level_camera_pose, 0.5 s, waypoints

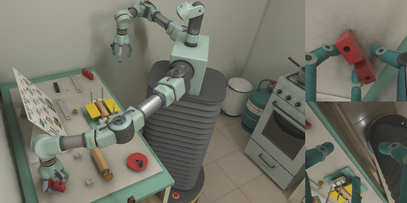R -117 805 1405, -1 100 1, 85 2 -52, 84, tips 0 -50 147, 43 25 147, -43 25 147. L -320 991 627, 0 100 0, -20 0 -98, 54, tips 0 35 147, 30 -17 147, -30 -17 147. Base. Camera 1847, 6 63 77, 100 -9 0
R471701601499600501585502448084t500500500i500500500m500500500 L420748407500600500480500402054t500500500i500500500m500500500 B500500500

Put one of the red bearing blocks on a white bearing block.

Ri500501500 L420748407500600500480500402035t500487501i492505501m508505501
